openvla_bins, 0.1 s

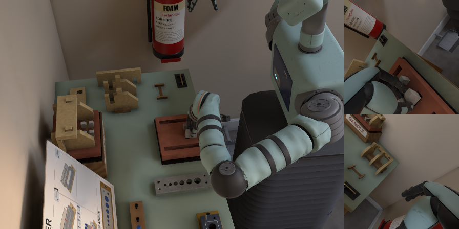R 118 -406 1527, 0 68 73, -100 7 -7, 81, tips 13 -10 103, 18 89 104, 3 90 105. L 67 59 1368, -15 82 55, 21 58 -79, 7, tips 13 -29 104, 20 -48 105, 6 -49 105. Base. Camera 1931, 1 -68 -73

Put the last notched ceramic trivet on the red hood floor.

128 128 128 128 128 128 255 128 128 128 128 128 128 128 128 128 128 128 129 137 129 130 0 128 128 128 128 128 128 128 128 128 128 128 128
